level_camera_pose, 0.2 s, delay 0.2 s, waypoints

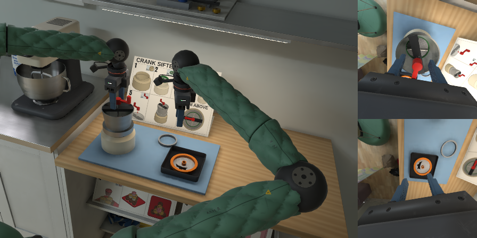R 59 620 944, 0 100 0, -5 0 100, 50. L -179 647 1071, 0 100 0, 28 0 96, 60. Camera 872, 5 55 83, 100 -9 0
R515655486500600500495500600050 L455662518500600500528500596060

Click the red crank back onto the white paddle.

L455659518500600500528500596060
